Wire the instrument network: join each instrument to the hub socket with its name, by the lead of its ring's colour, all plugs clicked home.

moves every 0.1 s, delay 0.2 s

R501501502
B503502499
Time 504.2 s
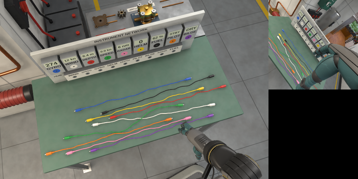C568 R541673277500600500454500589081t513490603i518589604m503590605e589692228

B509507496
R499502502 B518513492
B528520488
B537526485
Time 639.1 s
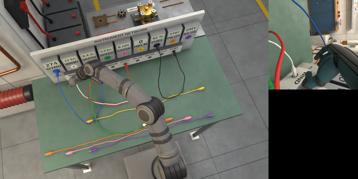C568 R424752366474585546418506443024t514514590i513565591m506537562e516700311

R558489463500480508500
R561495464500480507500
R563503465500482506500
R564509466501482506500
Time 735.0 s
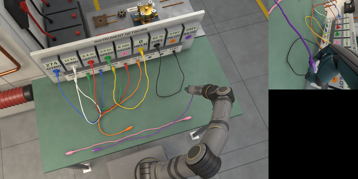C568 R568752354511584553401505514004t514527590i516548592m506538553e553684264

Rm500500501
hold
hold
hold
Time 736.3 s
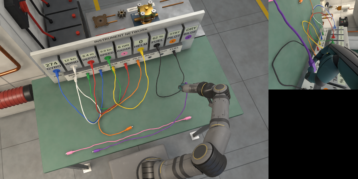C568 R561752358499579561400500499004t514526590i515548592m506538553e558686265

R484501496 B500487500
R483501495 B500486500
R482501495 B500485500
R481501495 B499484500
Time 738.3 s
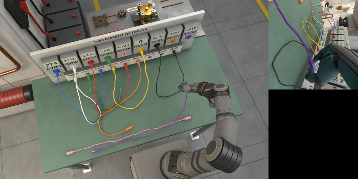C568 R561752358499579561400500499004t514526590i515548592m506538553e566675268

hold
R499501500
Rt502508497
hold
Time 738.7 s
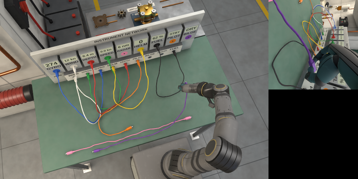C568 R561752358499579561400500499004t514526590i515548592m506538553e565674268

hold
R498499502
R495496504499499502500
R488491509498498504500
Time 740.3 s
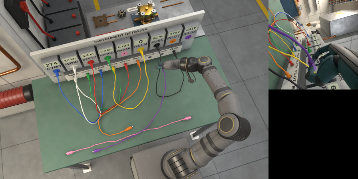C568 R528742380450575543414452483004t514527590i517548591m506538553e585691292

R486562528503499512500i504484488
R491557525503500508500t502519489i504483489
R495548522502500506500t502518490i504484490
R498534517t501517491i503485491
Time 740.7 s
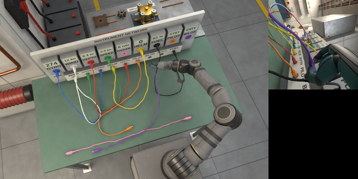C568 R521760390437565543424439480004t515526591i515548592m506538553e590711307

R500522512501501502500t501515492i503486492
R501512507t501511495i502490495m500500499
Rt501507497i501494497
hold
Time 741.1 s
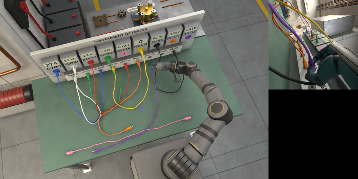C568 R520771395434561544426436479004t514526591i515547592m506538553e588724314

R500501500t501506497i501495497m500500501
Rm500500502
hold
R501502503500499500500i501494497
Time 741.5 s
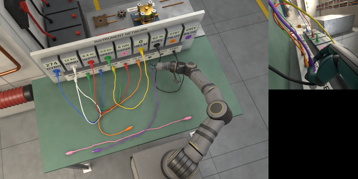C568 R520772396434561545426436479004t515526591i516547592m506538552e588726315

R502504508499497500500t501507497
R502506514499495500500t501508497i501493497m500500499
R501506518498494499500
R500505518498494499500
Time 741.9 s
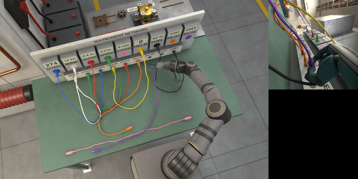C568 R520773397434561543427436478004t515526591i516547592m506538554e587726316

R500505516498495499500
R500503512
Rt501507497i500494497
Rt501506497
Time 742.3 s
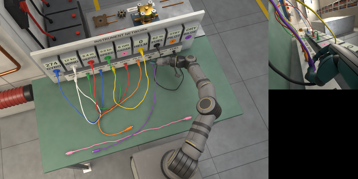C568 R520774403432563537428436475004t515526591i516547593m506538553e579732322

Rm500500501
Ri501495497
hold
R499502500m500500501
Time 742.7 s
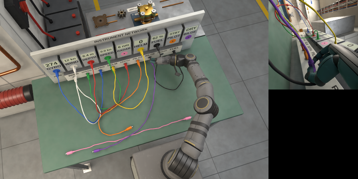C568 R520774404431563537428436474004t515526591i515547593m506538553e577734323

R499502501i501494497
R499503503t501507497
R499502505i501493497m500500499
R498502506
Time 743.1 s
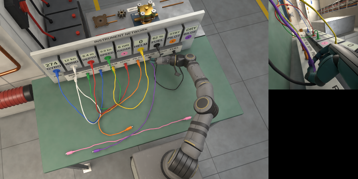C568 R520774404431563537428436475004t515526591i516547592m506538554e577734323

R498501505
R498501504m500500499
R499501503
Rt500508497i500493496
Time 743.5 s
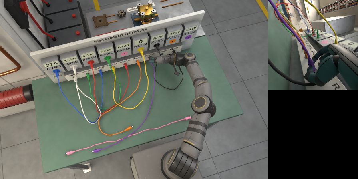C568 R520775406431563537428436475004t515526591i517547593m506538553e575735324

Rt500509496i500492495
Rt500510496
Rt501511495i502490494
Rt501513494i502489493
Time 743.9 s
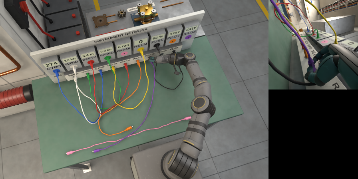C568 R520774406431563537428436474004t515526591i515547592m506538553e574736324

R499502503t502519490i504484489m500500501
R499502504t503526483i504477481
R499502506t503527481i503476479
R499502508i505476479
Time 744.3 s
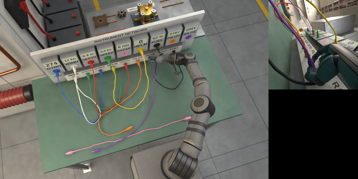C568 R520775406431563537428436475003t515527591i517547592m506538553e574736324

R498502509500500500500m500500499
R498502510t504527480
R499503511
R499503510
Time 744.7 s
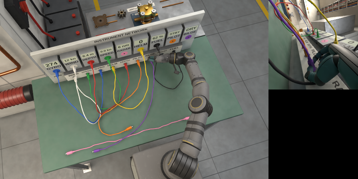C568 R519775407431563537428436474003t515527591i516548593m506538553e572738325

R499503509
hold
Ri506474477
hold
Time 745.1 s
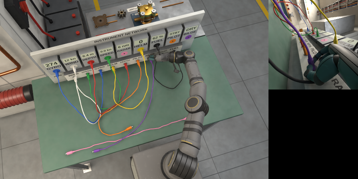C568 R519774409431563537428436474002t519528590i516549593m506538553e568740327

hold
R500503503t501524484i505475479
R501503501t499514492i503486489m500499504
R501503499t496500499i500502497m500500505
R502503498t495493501i498509498m500498507
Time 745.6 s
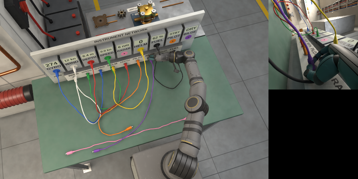C568 R519774409431562537428436474002t519528590i516549593m506538553e568740327

R502502498t495491502i499509499m500499506
R502500498t496490502i499508500m499500505
R503498499t498493500i500503500
R505495500
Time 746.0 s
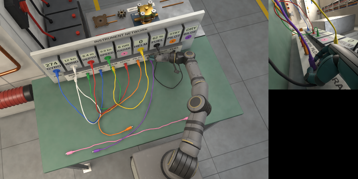C568 R520775408432563537428436474011t514523591i514557591m506536560e571738326

R510490500i500499500
R513486500
R514485500t501502500
R512487500t501503500
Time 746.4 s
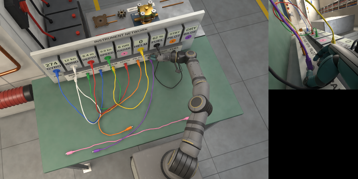C568 R522773408431563537428436474018t513518591i514559591m505537562e572737325

R508491500
Rt501502500
hold
hold
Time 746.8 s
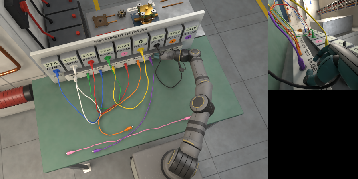C568 R526768408431563537428436474015t514520591i514558591m505537562e573735325

hold
R501499496502498500500t499495500i499504500
R504495491504496500500
R507488480507492500500
R509482470511489499500
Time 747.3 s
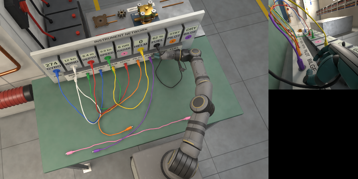C568 R526768408431562537428436473017t514519591i514560591m505537562e573735325

R509476461514485499500
R506472457516483499500
R502470454517482499500
R497470452517482498500
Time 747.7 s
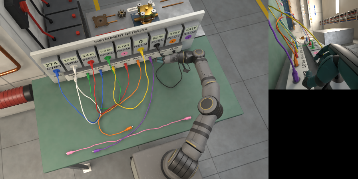C568 R528761398427558535432441456021t513516591i514562591m505537562e580729321

R491469451517482497500
R486469449516482497500
R481470449516482497500
R476472448515482497500
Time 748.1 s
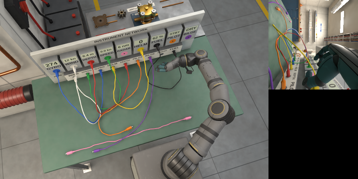C568 R527751382421553531442454433021t513516591i514562591m505537562e586717313

R471475447515482497500
R467478446514482496500e505478476
R463481445514483496500e510489479
R460484445513484496500e514500483
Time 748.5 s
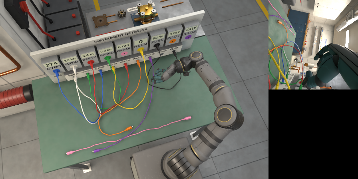C568 R519741364418551525456469416021t513516591i514562591m505537562e588705304

R457488445513485496500e514507490
R455493446512485496500e510508496
R454498446511486496500e505509503
R453503447510486496500e497503506
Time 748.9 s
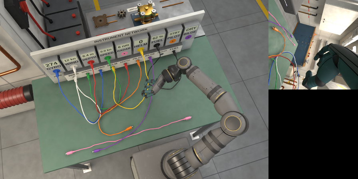C568 R505736346417552517471485406021t513516591i514562591m505537562e591702298

R452509447509487495500e490496509
R452514448509488495500e483491511
R453519449508489495500e478489514
R454524450507489496500e473489517
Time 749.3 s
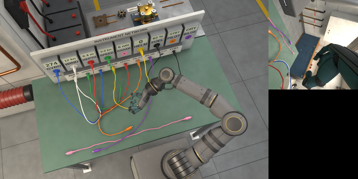C568 R489737328417555511486498401021t513516591i514562591m505537562e591703299

R456529452506489496500e470495524
R457534454505489496500e466501529
R459539456505490495500e461503530
R460543457504491495500e455503529
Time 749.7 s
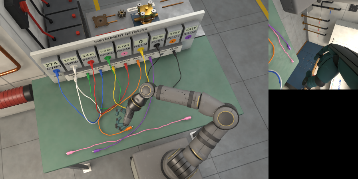C568 R474745311420559505499506400021t513516591i514562591m505537562e583700305

R463548460503491495500e449504527
R466552463503491496500
R469555467502491495500
R473556472502491495500
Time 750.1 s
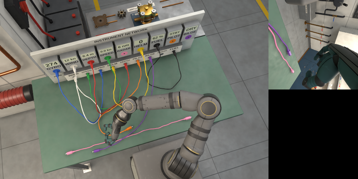C568 R461760296423564499511511401021t513516591i514562591m505537562e569701315

R479552479501492495500
R486545485501493496500
R492533491501495497500
R496522496
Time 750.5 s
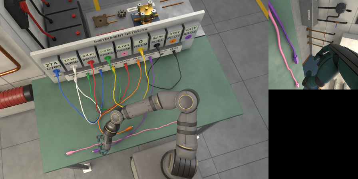C568 R452778287427568492521511403021t513516591i514562591m505537562e551706323

R498512499500498499500
hold
hold
hold
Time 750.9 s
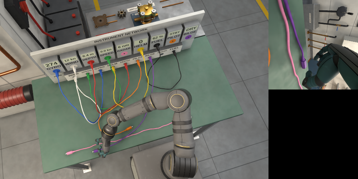C568 R450785285429569489525511404021t513516591i514562591m505537562e544711325

R496504498t500503500i500497500
R493508496500501500500t501505500i501495500
R492513495
R493515496i501495500
R496514498500501501500t500502500
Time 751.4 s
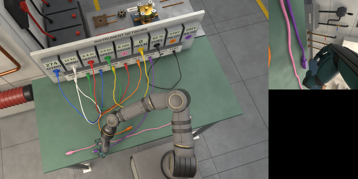C568 R449786285429569489525511404018t513518591i514560591m505537562e542712325

R498511499t500502500e498511504
R500507497t500502500e501508503
R502504494t500501499i500497499e500504501
R502502492t501508497i501490496m501500498
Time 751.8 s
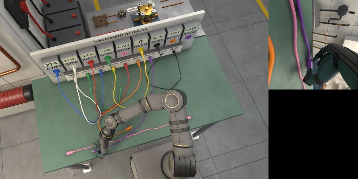C568 R447790284428569490525511404012t514522591i515556591m505537562e540715326

R503502492t500501500i500499500m501500500
R502504495t501508498i501494498m500500499
R501505498t500498501i499505502m500500501
hold
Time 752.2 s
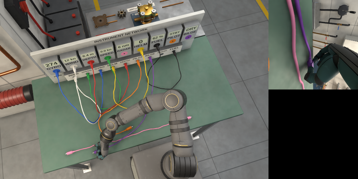C568 R448791281428569490524511404005t514526589i515550589m505537561e540716326

R500503501t500496501i499505502
R500502501t500498501
hold
R500502500
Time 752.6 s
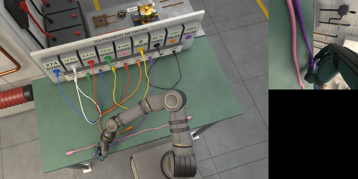C568 R448792281428569490524511404008t514525590i515553591m505537562e539716326

Ri499503502
Rt500505500i500497501
Ri500496501
hold
Rt500498499i500499500
Rt502508495i502491495m500500499
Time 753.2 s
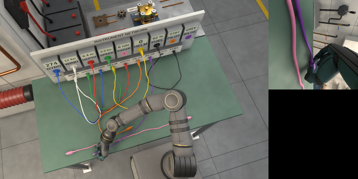C568 R448792281428569490524511404005t514526591i515552591m505537562e539716326

Rt503518489i504483489m500500497
Rt504524484i505479484
Rt503523485m500500497
Ri505480486m500500497
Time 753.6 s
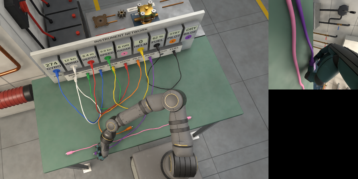C568 R448792281428569490524511404003t515528590i515550590m506537561e539716326

Ri505479486
Rt502524483i505478484m500500497
hold
Rt502523483i505479484m500500497
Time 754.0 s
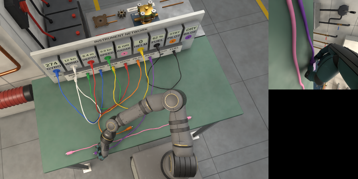C568 R448792281428569490524511404002t516528590i515550591m506537557e539716326

Rt502522484i505480485
Rt501520486i504481487m500500498
R501499501501501499500t501519487i504482488m500501498
R502495503501502499500
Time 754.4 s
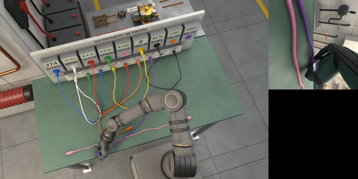C568 R448792281428569490524511404002t516529591i515550591m506537554e539716326

R508488508501504498500t501518488
R515482515501505497500t500515491i503486491
R526476525501507495500t500510494i502489494m500501499
R534473533502509494500t499507496i501492496
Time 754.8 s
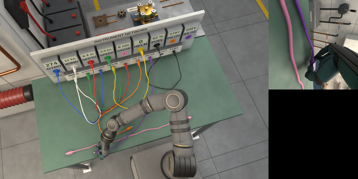C568 R449789283429570493522512403003t516529591i515550591m506538552e541714326

R542472540502510494500t500508495
R545474543502511494500t500511494i502489494m500499500
R547475544503511493500t501514492i503486492m500499501
R547477544503512493500t502518489i504483488
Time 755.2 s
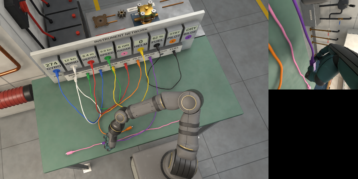C568 R461780294433574501512513402004t515528590i515550591m506539552e553705321

R547477544504512492500t502520487i504481486
R548478545504512492500t503522486i505480485
R548479545505513492500
R548480545506514492500t502521486e521480463
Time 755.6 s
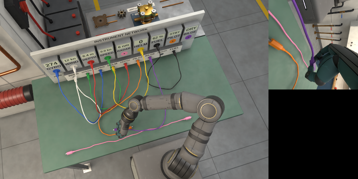C568 R477772309440579513500516401003t515528590i516550591m506538553e569697311

R548480544506514492500i504481486e516481464
R548481544507514492500t502520487
R548481544507515492500t502519487i504482487
R548482544507515492500t502518488
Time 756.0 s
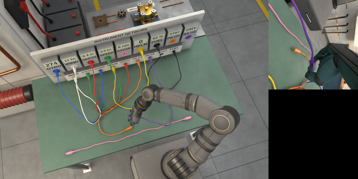C568 R493765324451583527486523404003t515528591i515550591m506538553e577690299

R547482544508516492500i504483488
R547483544509516492500
R547484543509516492500i504483488e496490481
R547485543509516492500
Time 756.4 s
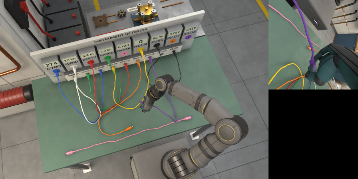C568 R510759339464584542472533410003t515528591i515550591m506538553e580686289

R547485544509517492500
R547486544510517493500
R547487545511517493500
R547488545511517493500
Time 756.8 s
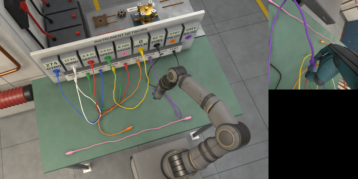C568 R526753354481581555459545420003t515528591i515550591m506538553e579684284

R546488545511517493500
R546489546511517494500
R545491547511517494500
R545493547511517494500
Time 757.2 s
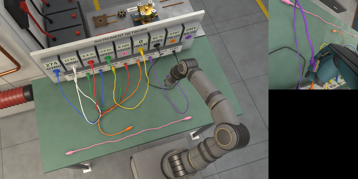C568 R542748370499574567449557436003t515528591i515550591m506538553e578683284

R543495549511517495500
R542497550511517495500t501518489
R539502553511517496500
R535507554511517495500
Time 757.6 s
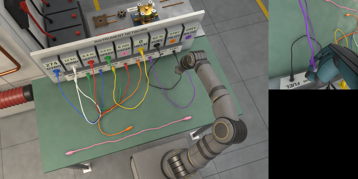C568 R558745386517565574442567454003t515528591i515550591m506538553e578684288

R526512550510515496500
R518515543509513497500
R509514531507510498500
R503512521505507498500
